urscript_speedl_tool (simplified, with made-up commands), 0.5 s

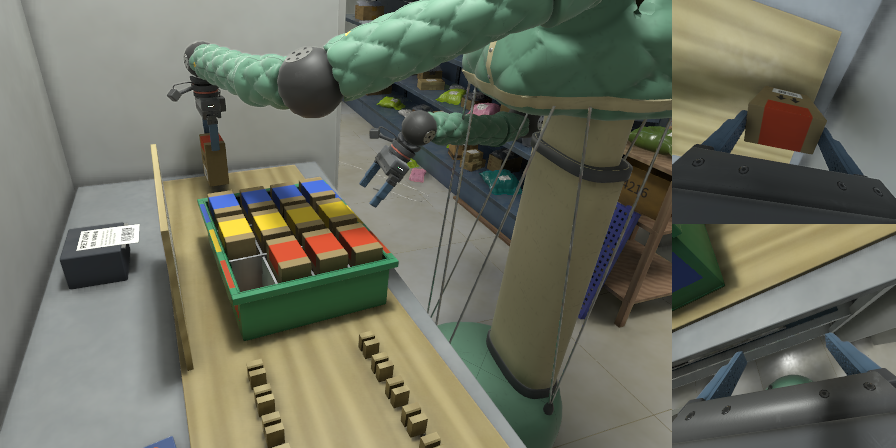R 100 560 1145, -56 82 -10, -17 0 98, 110. L -329 455 1234, 0 100 -1, -39 1 92, 94. Base. Camera 597, 1 50 87, 100 -2 0

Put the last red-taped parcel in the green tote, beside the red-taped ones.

right: speedl(in_tool([0.000, 0.001, 0.000, 0.00, 0.00, 0.00]), a=5)
right: rq_move(0)
left: speedl(in_tool([0.003, -0.046, -0.214, 0.00, 0.00, 0.00]), a=5)
left: rq_move(54)
set_base([0.000, 0.000, 0.000])
